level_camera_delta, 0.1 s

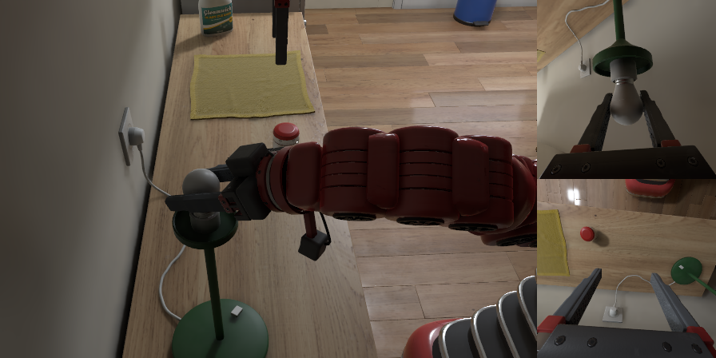R 18 415 776, 0 100 0, 5 0 -100, 80. L -95 434 447, -75 50 43, -50 -1 -87, 43. Camera 785, 0 68 73, 100 0 0

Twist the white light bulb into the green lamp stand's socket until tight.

R498501500500500500500 L504508506499539500491
